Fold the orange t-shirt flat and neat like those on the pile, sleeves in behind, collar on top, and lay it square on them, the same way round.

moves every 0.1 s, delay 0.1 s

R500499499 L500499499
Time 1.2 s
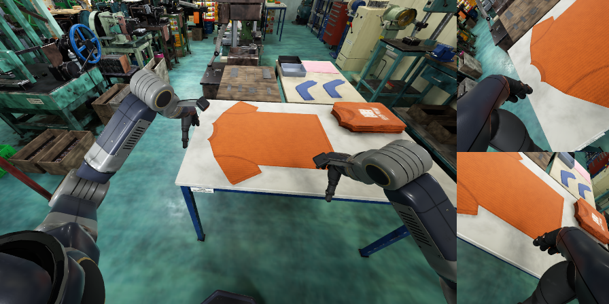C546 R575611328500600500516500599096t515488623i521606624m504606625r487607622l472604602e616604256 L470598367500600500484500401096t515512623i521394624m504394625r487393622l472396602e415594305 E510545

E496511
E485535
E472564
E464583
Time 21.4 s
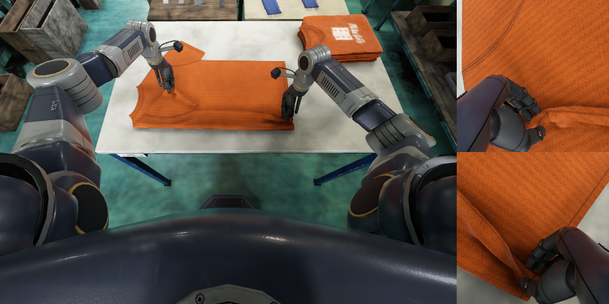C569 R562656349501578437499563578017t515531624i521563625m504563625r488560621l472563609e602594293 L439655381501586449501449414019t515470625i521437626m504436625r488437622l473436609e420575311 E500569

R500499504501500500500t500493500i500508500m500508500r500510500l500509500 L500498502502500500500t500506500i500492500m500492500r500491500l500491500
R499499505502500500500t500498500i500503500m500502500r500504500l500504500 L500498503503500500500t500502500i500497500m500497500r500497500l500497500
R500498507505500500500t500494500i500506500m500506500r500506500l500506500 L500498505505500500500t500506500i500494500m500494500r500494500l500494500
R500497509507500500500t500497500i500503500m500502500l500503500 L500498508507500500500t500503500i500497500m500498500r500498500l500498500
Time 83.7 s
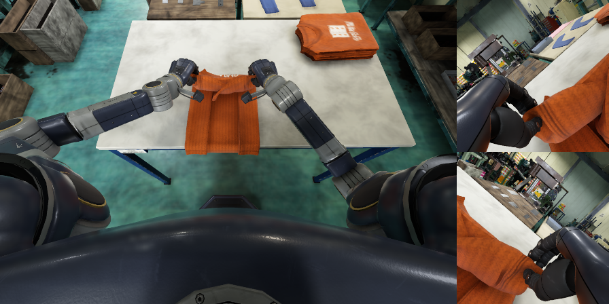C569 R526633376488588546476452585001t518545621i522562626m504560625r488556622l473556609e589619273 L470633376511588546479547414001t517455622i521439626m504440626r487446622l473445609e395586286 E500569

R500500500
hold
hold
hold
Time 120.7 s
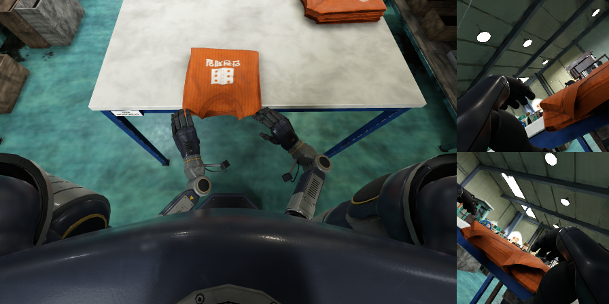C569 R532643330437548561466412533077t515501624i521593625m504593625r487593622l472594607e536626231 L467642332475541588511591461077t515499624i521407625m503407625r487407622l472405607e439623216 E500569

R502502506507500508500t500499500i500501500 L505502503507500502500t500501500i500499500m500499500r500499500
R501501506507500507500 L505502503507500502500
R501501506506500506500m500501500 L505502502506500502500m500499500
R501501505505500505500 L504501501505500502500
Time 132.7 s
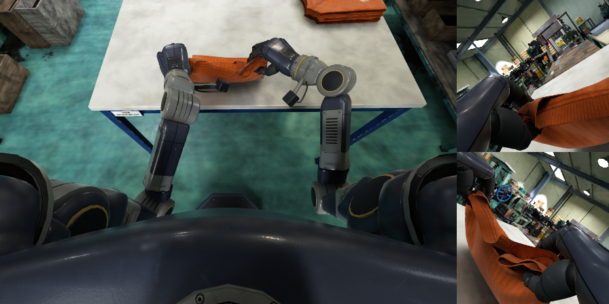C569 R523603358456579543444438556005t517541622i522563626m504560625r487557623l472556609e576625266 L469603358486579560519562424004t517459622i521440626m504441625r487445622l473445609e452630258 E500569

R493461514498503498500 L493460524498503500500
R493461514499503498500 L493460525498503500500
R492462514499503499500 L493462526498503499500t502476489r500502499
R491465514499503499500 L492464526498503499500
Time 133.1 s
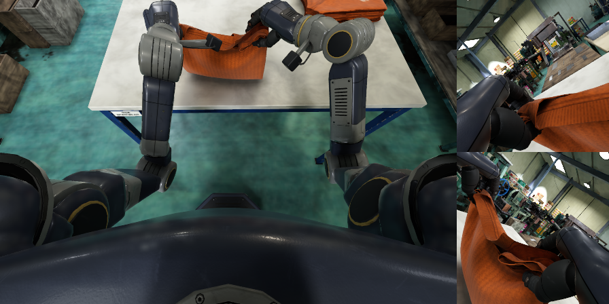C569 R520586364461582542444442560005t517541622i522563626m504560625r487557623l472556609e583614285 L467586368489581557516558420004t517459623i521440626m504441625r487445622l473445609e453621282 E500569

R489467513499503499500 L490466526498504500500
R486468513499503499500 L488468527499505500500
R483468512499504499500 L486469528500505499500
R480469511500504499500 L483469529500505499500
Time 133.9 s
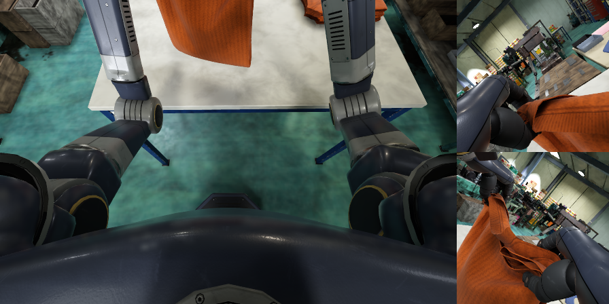C569 R505557377468585543450447568005t516541622i522563626m504560625r487557623l472556609e576588312 L455556396498585553503553415004t517459623i521440626m504441625r487446622l473445609e448594310 E500569

R473485508500504500500t502523489 L480486526501505500500
R473489508500504500500 L481490524501505500500
R473493508501503500500 L481493522501504500500
R474494507501503500500 L482495520501504500500
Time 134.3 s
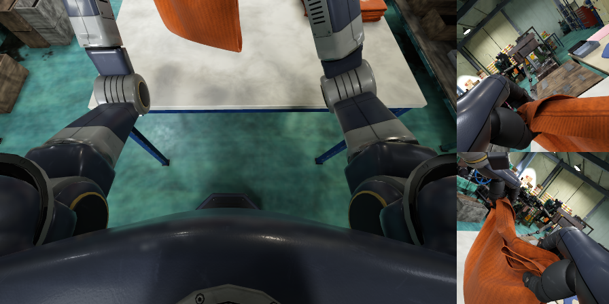C569 R493550382471585544453447571006t516541622i522563626m504560625r487557623l472556609e567579317 L446550408502585553496553415004t517459623i521440626m504441625r487446622l473445609e443583315 E500569

R474495506501503500500 L481495519501504500500
R474495505501503501500 L482495517502504500500
R475496504501503501500 L483495516502503500500
R476496504501503500500e483487503 L483496515501503500500
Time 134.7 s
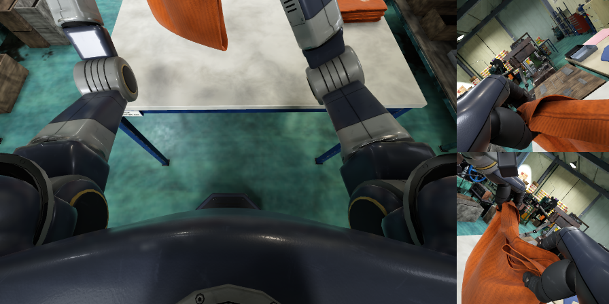C569 R481548385472585546457447573006t516541622i522563626m504560625r487557623l472556609e558574319 L438548417506585553491553416004t518459623i521440626m504441625r487446622l473445609e439576317 E500569

R477497504501503500500 L484496513501503500500
R478497504501502501500 L485497511502503500500
R480498503501502501500 L486498510502502500500
R482498502 L487498509501502500500
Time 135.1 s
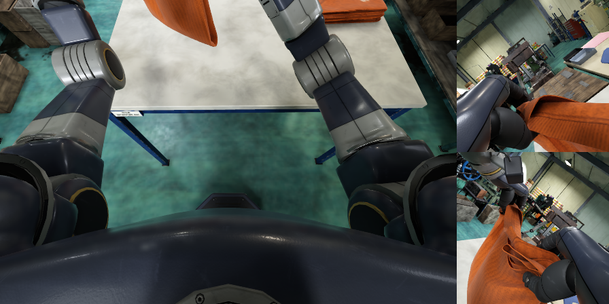C569 R471547388474584547460446574006t516541622i522563626m504560625r487557623l472556609e550569320 L431547423509584554487555417004t518459623i521440626m504441625r487446622l473445609e435568318 E500569

R484498502501502500500 L490498508501502500500
R486498502501502501500 L491498507
R488498501 L492498505501501500500
R490499500501501500500 L494498503
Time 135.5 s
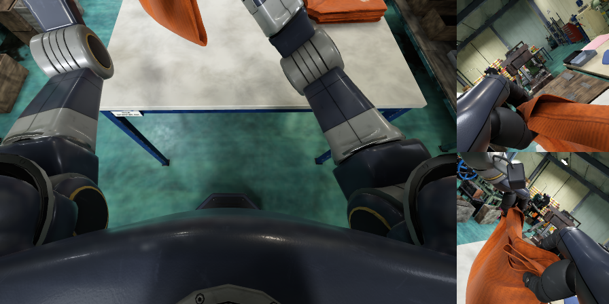C569 R464547389475584549462445574006t516541622i522563626m504560625r487557623l472556609e543567320 L426547427510583554485555418004t518459623i521440626m504441625r487446622l473445609e432562318 E500569

R494499499 L496498502501500500500
R498499498 L499499500501500500500
hold
hold
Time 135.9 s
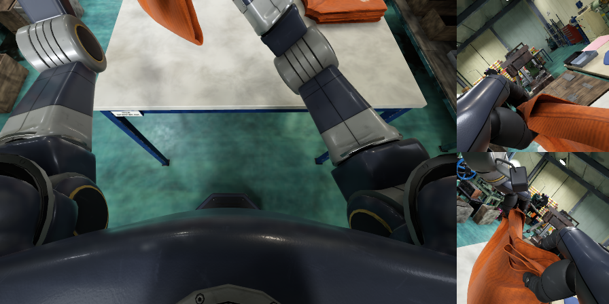C569 R459547390475583550463444574006t516541622i522563626m504560625r487557623l472556609e541565319 L423547429511583555484556419004t518459623i521440626m504441625r487446622l473445609e431559318 E500569

hold
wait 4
E504488
E511462
E520431
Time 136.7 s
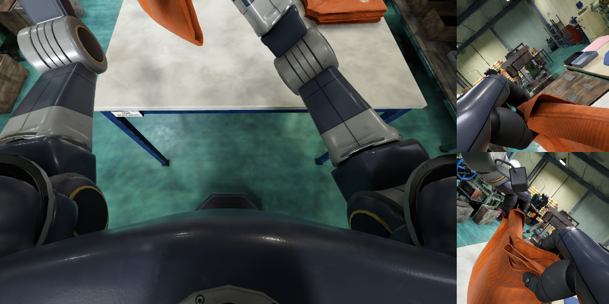C569 R460547390476583550463444574006t516541622i522563626m504560625r487557623l472556609e541566319 L423547429511583555484556419004t518459623i521440626m504441625r487446622l473445609e432559318 E500568

E526411
E527411
E520434
hold
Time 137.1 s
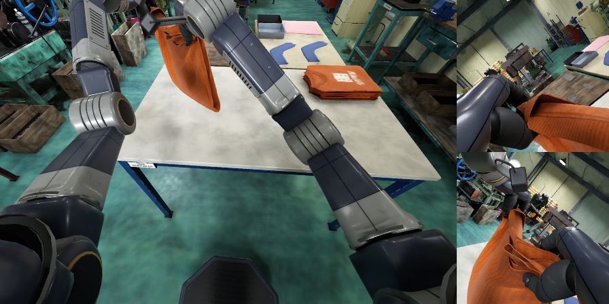C550 R475553389480583552470444578006t516541622i522563626m504560625r487557623l472556609e549571310 L443553432516583554476556421004t518459623i521440626m504441625r487446622l473445609e440565320 E506549

hold
hold
hold
hold
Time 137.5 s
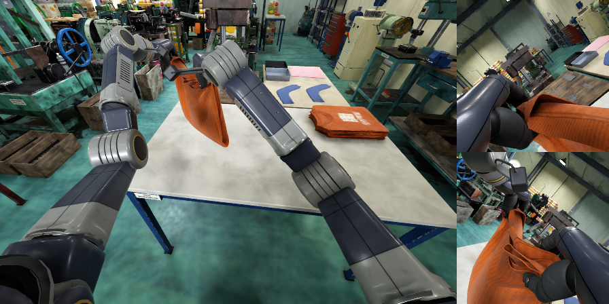C542 R481556388483583553473444579006t516541622i522563626m504560625r487557623l472556609e552574307 L450555433518583553473556422004t518459623i521440626m504441625r487446622l473445609e443568321 E508542

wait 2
B501499499
B505497496
B511494492
B516490488
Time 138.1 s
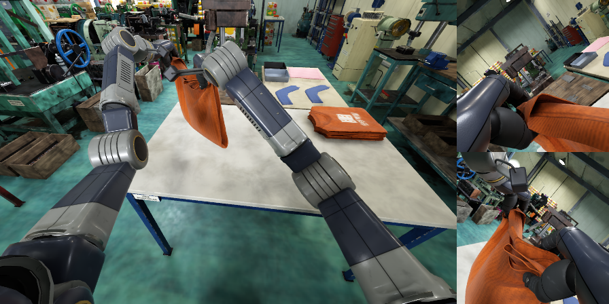C542 R481555389483583553473444579006t516541622i522563626m504560625r487557623l472556609e552574308 L451555433519583553473556422004t518459623i521440626m504441625r487446622l473445609e443568321 E508542

R504501502500500501500 B521487484
B525484480
B530481476
B534478473
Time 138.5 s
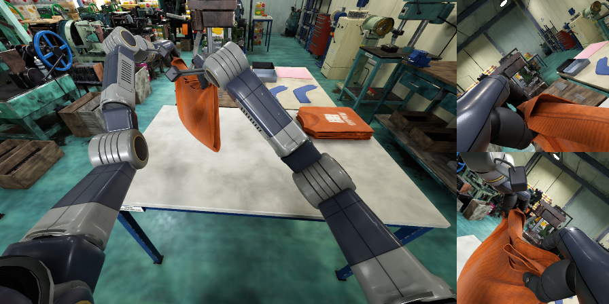C542 R482556389482583553474444579006t516541622i522563626m504560625r487557623l472556609e551574306 L451555433518583553473556422004t518459623i521440626m504441625r487446622l473445609e442567319 E508542

B538476471
B541473468
B544471465
B547469463
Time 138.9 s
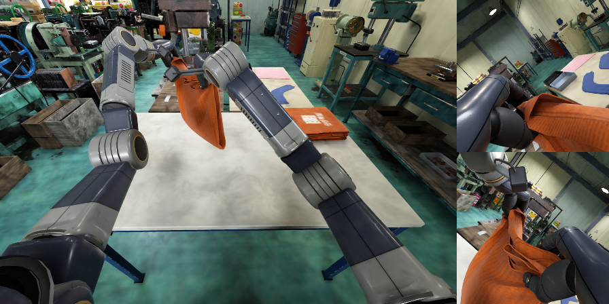C542 R482556389482583553474444579006t515541622i522563626m504560625r487557623l472556609e550574306 L451555433518583553473556422004t518459623i521440626m504442625r487446622l473445609e441567318 E508542

B549468461
B550467460
B551466459
B553465459
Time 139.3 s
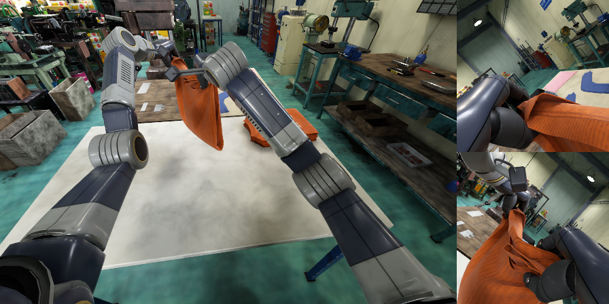C542 R482556389482583553474444579006t515541622i522563626m504560625r487557623l472556609e549574305 L451555433518583553473556422004t519459623i521440626m504442625r487446622l473445609e440568317 E508542

B553465458
B552466458
B552466459
B551467460
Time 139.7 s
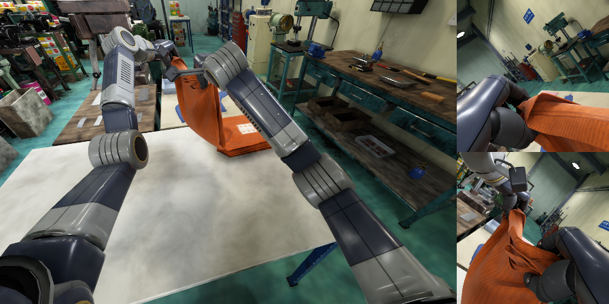C543 R481556389482583553474444579006t515541622i522563626m504560625r487557623l472556609e552574307 L451555432518583553473556422003t519459623i521440626m504442625r487446622l473445609e443568320 E508542

B549468462
B546469463
Rr501497499 B544471465
B541474468
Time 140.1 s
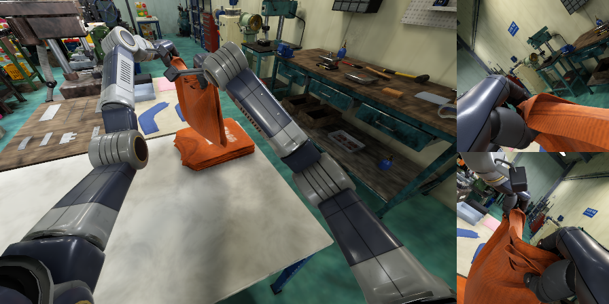C543 R481556388482583553474444579006t514541622i522563626m504560625r487557623l472556609e549574305 L450555432518583553473556422003t519459623i521440626m504442625r487446622l473445609e440568317 E508542

B537476471
Rr500497499 B533478474
B530481477
B526484480
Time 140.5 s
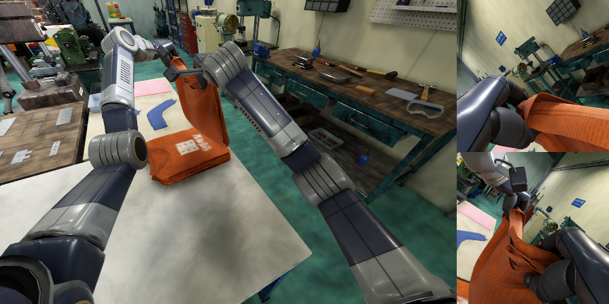C543 R481556388482583553474444579006t514541622i522563626m504560625r487557623l472556609e550574306 L450555432518583553473556422003t519459623i521440626m504442625r487446622l473445609e441568318 E508542

B520487484
Lm500508497 B515491488
B510494492
R499498496 Li499518493 B505497496
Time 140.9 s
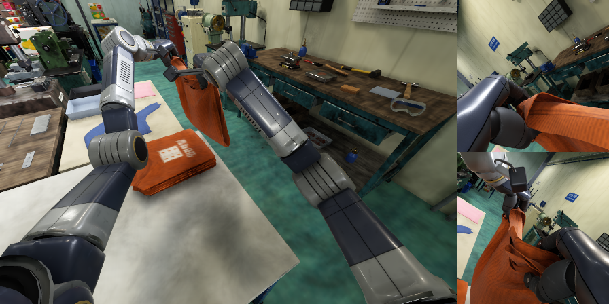C543 R481556388482583553474444579006t514541622i522563626m504560625r487557623l472556609e551574306 L450555432518583553473556422003t519459623i521440626m504442625r487446622l473445609e442568319 E508542

Lr500502500l500501500
Li500519493
L500499498m501508496
hold
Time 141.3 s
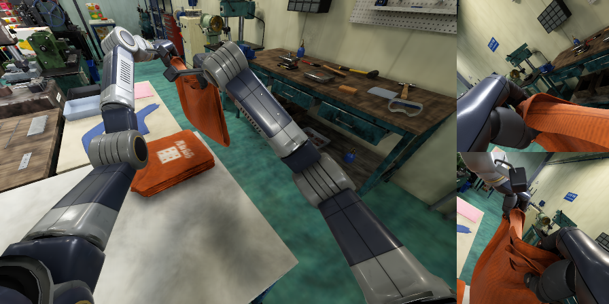C542 R481555388482583553474444578006t514541622i522563626m504560625r487557623l472556609e552574307 L450555432518583553473556422003t519459623i520440626m504442625r487447622l473446609e444568321 E508542

Lt499475488
hold
hold
hold
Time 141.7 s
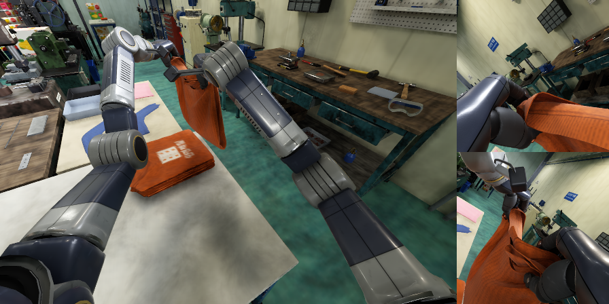C542 R481556389482583553474444579006t514541622i522563626m504560625r487557623l472556609e552574307 L450555433518583553473556422003t520459623i522440626m505443625r487447622l473446609e443568321 E508542

hold
hold
hold
hold
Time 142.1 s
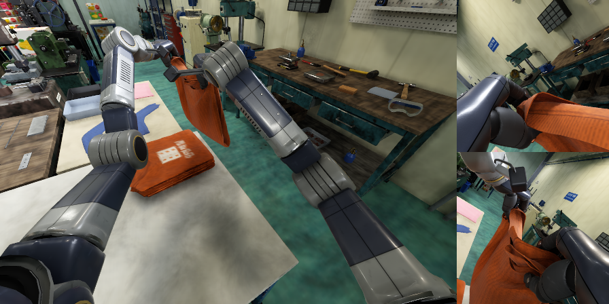C542 R481556388482583553474444579006t514541622i522563626m504560625r487557623l472556609e552574307 L450555433518583553473556422003t520459623i522440626m505443625r487447622l473446609e443568321 E508542

hold
hold
hold
hold
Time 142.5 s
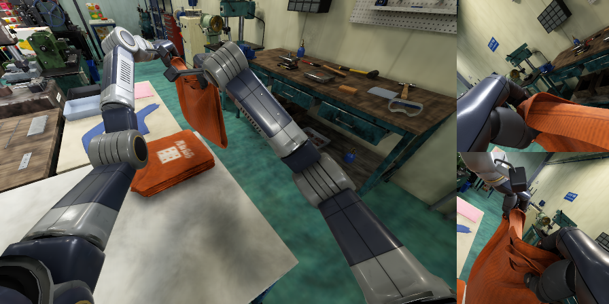C542 R481556388482583553474444579006t514541622i522563626m504560625r487557623l472556609e552574307 L450555433518583553473556422003t520459623i522440626m505443625r487447622l473446609e443568321 E508542

hold
hold
hold
hold
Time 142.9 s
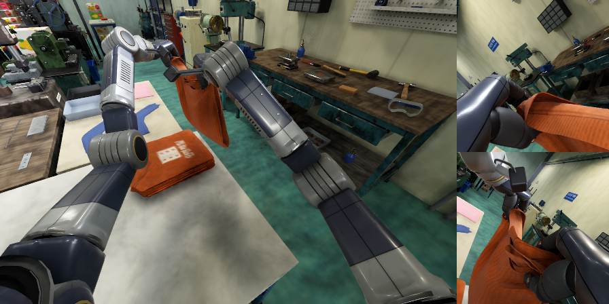C542 R481556388482583553474444579006t514541622i522563626m504560625r487557623l472556609e552574307 L450555433518583553473556422003t520459623i522440626m505443625r487447622l473446609e443568321 E508542

hold
hold
hold
hold
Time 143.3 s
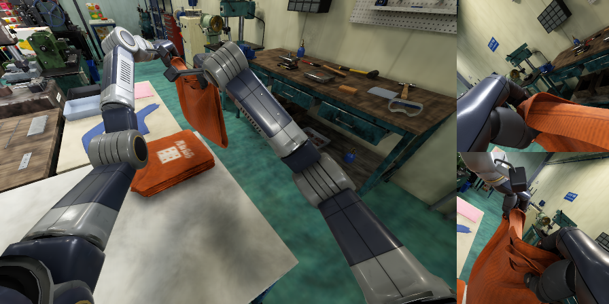C542 R481556388482583553474444579006t514541622i522563626m504560625r487557623l472556609e552574307 L450555433518583553473556422003t520459623i522440626m505443625r487447622l473446609e443568321 E508542

hold
hold
hold
hold
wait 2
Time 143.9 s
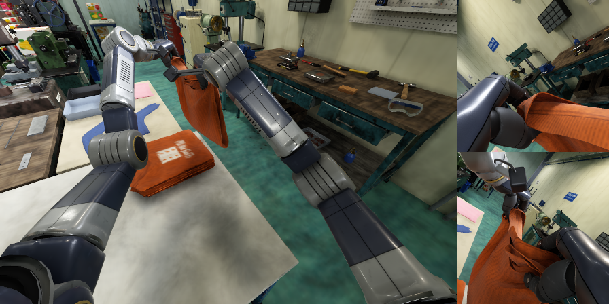C542 R481556388482583553474444579006t514541622i522563626m504560625r487557623l472556609e552574307 L450555433518583553473556422003t520459623i522440626m505443625r487447622l473446609e443568321 E508542

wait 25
R499501498 L499501497
R497503497 L497504497
R495505496 L495506497
R494506496 L494507496
R493507496501499500500 L493508495501500500500
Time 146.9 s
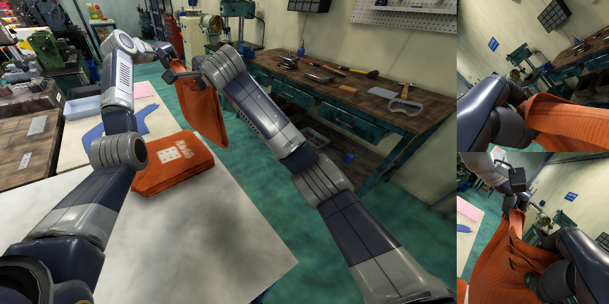C542 R480557388482583553474444579006t514541622i522563626m504560625r487557623l472556609e551575307 L449557432518583553473556422003t520459623i522440626m505443625r487447622l473446609e443570321 E508542

R492509495 L492509495
R491511494 L491511495
R489512494 L490512494
R489512493501499501500 L489513493
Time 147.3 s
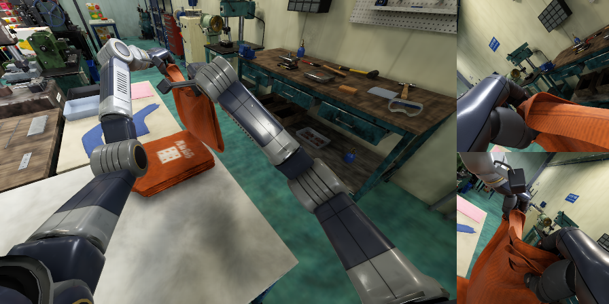C542 R476561387482582554473443578006t514541622i522563626m504560625r487557623l472556609e550578306 L445561431518582554473557422003t520459623i522440626m505442625r487447622l473446609e441575320 E508542

R489514492 L489514493501500500500
R489515491501499500500 L489514493
R488515491501499500500 L489515492
R488516491501499500500 L488516491
